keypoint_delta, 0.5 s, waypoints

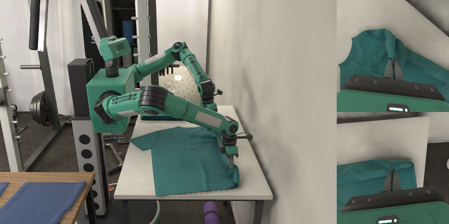R 276 782 1196, 12 99 2, 9 1 -100, 3. L 228 724 1569, 16 98 8, 38 1 -92, 4. Base. Camera 1657, -1 39 92, 100 2 0

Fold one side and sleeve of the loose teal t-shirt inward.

R477510498510499495509499504 L450518496497501505498501496
